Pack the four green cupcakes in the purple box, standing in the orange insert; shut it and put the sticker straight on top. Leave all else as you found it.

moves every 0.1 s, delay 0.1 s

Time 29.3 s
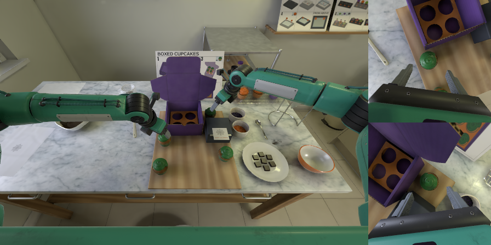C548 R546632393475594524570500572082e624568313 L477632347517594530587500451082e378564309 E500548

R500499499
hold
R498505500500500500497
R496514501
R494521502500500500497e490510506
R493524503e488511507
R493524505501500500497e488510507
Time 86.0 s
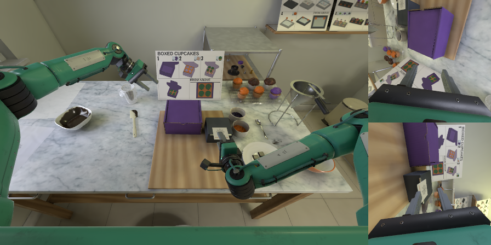C548 R541628338497526596496404526040e627585307 L463613406564577503423564505060e391559318 E500548

R503511497e502519491
R501507498e502509495
R500502499
hold
hold
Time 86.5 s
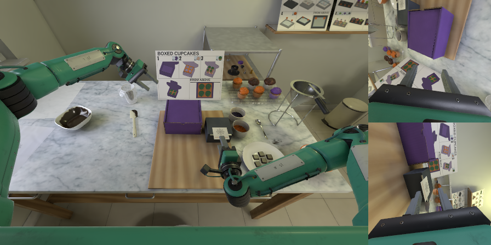C548 R542632337499521598500402521040e628591304 L463613406564577503423564505060e391559318 E500548

hold
hold
R499499499
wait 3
R498509504e500509496
R496518510e499518492
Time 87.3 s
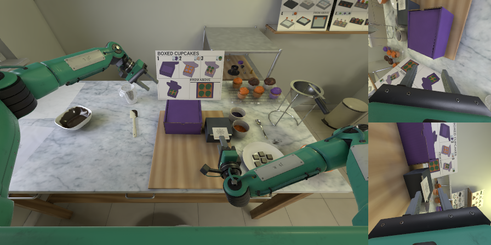C548 R542633338499521598500402521040e628592304 L463613406564577503423564505060e391559318 E500548

R497518514500501500500
R498512516 L500499499
R498505517
R499501515
R500499509
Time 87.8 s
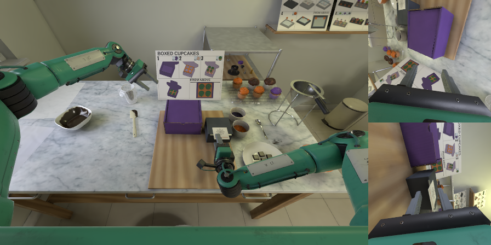C548 R540639347500521598500402521040e627596303 L463613406564577503423564505060e391559318 E500548

hold
hold
R500499499500500500460
hold
R500499499
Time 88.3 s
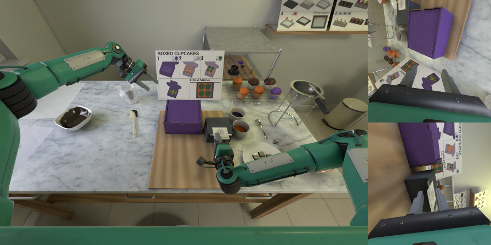C548 R541639348500521598500402521009e627595303 L463613406564577503423564505060e391559318 E500548

hold
hold
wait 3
R500500498500500501500
R500500498500500505500
R500499498500500510500
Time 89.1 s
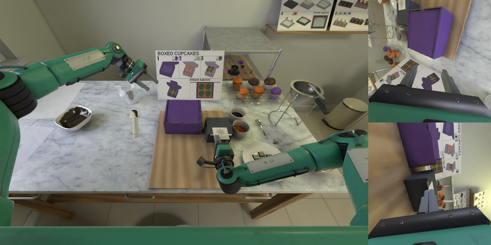C548 R541639348499520598503402520000e627596303 L463613406564577503423564505060e391559318 E500548

R501498498500500514500e507500494
R501497498499500515500
R501495498499500514500
R501492498500500512500
R500489498
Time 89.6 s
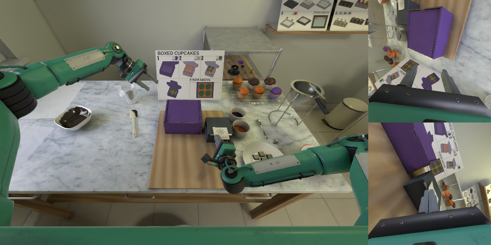C548 R541638348493521598527406522000e631596298 L463613406564577503423564505060e391559318 E500548

R500485498501500500500
R499483497502501495500
R499488498501501492500
hold
R500498501
